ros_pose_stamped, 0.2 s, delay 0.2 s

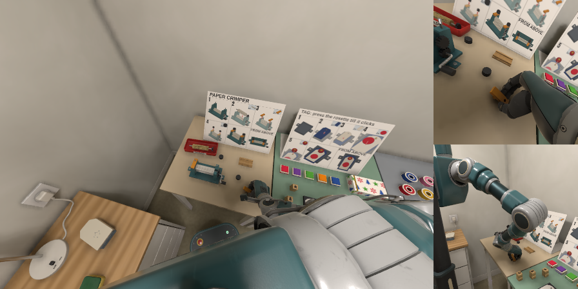R 260 -250 18, 14 17 -98, 83 -56 3, 13, tips 16 31 124, 23 60 125, 6 58 125, -10 40 60, -21 39 54. Base. Head -17 57. Camera 117 -25 779, 52 -15 -84, -29 -96 0
pose: {position: {x: 0.2603, y: -0.2501, z: 0.0183}, orientation: {x: -0.878, y: -0.466, z: -0.104, w: 0.041}}
gripper: {position: 0.0131}
thumb: {thumb_x: 0.0156, thumb_y: 0.0306, thumb_z: 0.1241}
index: {index_x: 0.0230, index_y: 0.0598, index_z: 0.1249}
middle: {middle_x: 0.0063, middle_y: 0.0576, middle_z: 0.1252}
ring: {ring_x: -0.0098, ring_y: 0.0397, ring_z: 0.0595}
little: {little_x: -0.0210, little_y: 0.0391, little_z: 0.0540}
base: {forward: 0.0000, left: 0.0000, turn_left: 0.000}
head: {pan: -0.294, tilt: 1.000}

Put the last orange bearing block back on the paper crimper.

pose: {position: {x: 0.2723, y: -0.2389, z: 0.0585}, orientation: {x: -0.845, y: -0.524, z: -0.103, w: 0.024}}
gripper: {position: 0.0000}
thumb: {thumb_x: 0.0172, thumb_y: 0.0462, thumb_z: 0.1194}
index: {index_x: 0.0223, index_y: 0.0526, index_z: 0.1225}
middle: {middle_x: 0.0055, middle_y: 0.0491, middle_z: 0.1216}
ring: {ring_x: -0.0098, ring_y: 0.0409, ring_z: 0.0571}
little: {little_x: -0.0209, little_y: 0.0396, little_z: 0.0523}
base: {forward: 0.0001, left: 0.0000, turn_left: 0.000}
